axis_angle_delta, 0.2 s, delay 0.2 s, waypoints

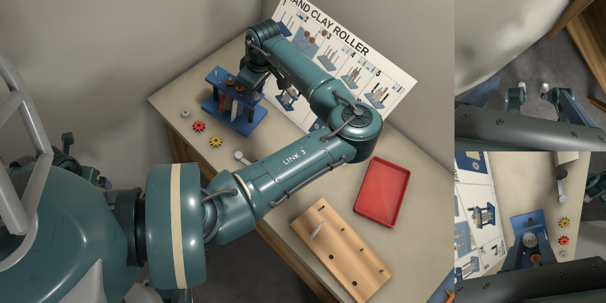R 462 -397 158, 0 0 -100, -74 68 0, 28. L 295 62 21, 17 -3 -99, -21 -98 -1, 110. Base. Camera -110 -255 981, 44 -6 -89, -8 -100 3

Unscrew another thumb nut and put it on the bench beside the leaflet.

right position: 0.0 0.0 0.0; rotation: 0.00 0.00 1.00 9.0; gripper: 2.2
left position: 0.0 0.0 0.0; rotation: -0.37 -0.88 0.29 0.9
base: 0.0 0.0 0.0
